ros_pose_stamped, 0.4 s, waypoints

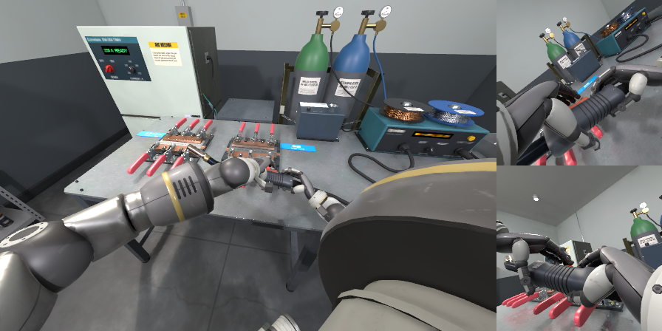R 459 -383 131, 79 58 -21, 57 -55 61, 34, tips 9 13 104, 17 61 105, 2 59 104, -9 56 102, -23 58 92. L 485 -340 153, 6 -38 -92, -45 82 -37, 76, tips 13 5 104, 18 -83 106, 3 -84 106, -10 -84 102, -23 -83 89. Head -36 40. Camera 193 -50 541, 62 -45 -64, -58 -81 0
right_pose: {position: {x: 0.4588, y: -0.3825, z: 0.1310}, orientation: {x: 0.617, y: 0.472, z: 0.630, w: 0.012}}
right_gripper: {position: 0.0344}
right_thumb: {thumb_x: 0.0086, thumb_y: 0.0132, thumb_z: 0.1042}
right_index: {index_x: 0.0166, index_y: 0.0615, index_z: 0.1047}
right_middle: {middle_x: 0.0018, middle_y: 0.0591, middle_z: 0.1045}
right_ring: {ring_x: -0.0094, ring_y: 0.0560, ring_z: 0.1020}
right_little: {little_x: -0.0234, little_y: 0.0580, little_z: 0.0920}
left_pose: {position: {x: 0.4854, y: -0.3405, z: 0.1527}, orientation: {x: 0.231, y: -0.953, z: 0.196, w: 0.019}}
left_gripper: {position: 0.0761}
left_thumb: {thumb_x: 0.0127, thumb_y: 0.0053, thumb_z: 0.1043}
left_index: {index_x: 0.0179, index_y: -0.0831, index_z: 0.1056}
left_middle: {middle_x: 0.0034, middle_y: -0.0837, middle_z: 0.1056}
left_ring: {ring_x: -0.0102, ring_y: -0.0838, ring_z: 0.1019}
left_little: {little_x: -0.0234, little_y: -0.0828, little_z: 0.0886}
head: {pan: -0.621, tilt: 0.699}

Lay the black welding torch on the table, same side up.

right_pose: {position: {x: 0.4584, y: -0.3817, z: 0.1333}, orientation: {x: 0.607, y: 0.475, z: 0.637, w: 0.007}}
right_gripper: {position: 0.0194}
right_thumb: {thumb_x: 0.0176, thumb_y: 0.0592, thumb_z: 0.0832}
right_index: {index_x: 0.0166, index_y: 0.0407, index_z: 0.0988}
right_middle: {middle_x: 0.0035, middle_y: 0.0477, middle_z: 0.1013}
right_ring: {ring_x: -0.0085, ring_y: 0.0529, ring_z: 0.1010}
right_little: {little_x: -0.0235, little_y: 0.0580, little_z: 0.0920}
left_pose: {position: {x: 0.4772, y: -0.3312, z: 0.1792}, orientation: {x: 0.231, y: -0.953, z: 0.196, w: 0.018}}
left_gripper: {position: 0.0760}
left_thumb: {thumb_x: 0.0122, thumb_y: 0.0048, thumb_z: 0.1043}
left_index: {index_x: 0.0179, index_y: -0.0838, index_z: 0.1055}
left_middle: {middle_x: 0.0034, middle_y: -0.0836, middle_z: 0.1056}
left_ring: {ring_x: -0.0102, ring_y: -0.0839, ring_z: 0.1019}
left_little: {little_x: -0.0237, little_y: -0.0837, little_z: 0.0876}
